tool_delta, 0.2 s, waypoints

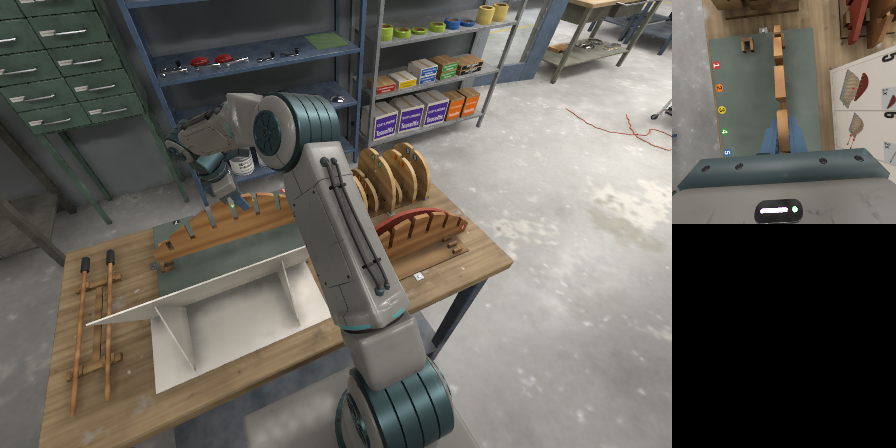R -247 581 606, 29 95 14, 42 0 -91, 12. Base. Camera 1610, 0 74 67, 100 0 0

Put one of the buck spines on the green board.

R499500506500500500489 B500500500
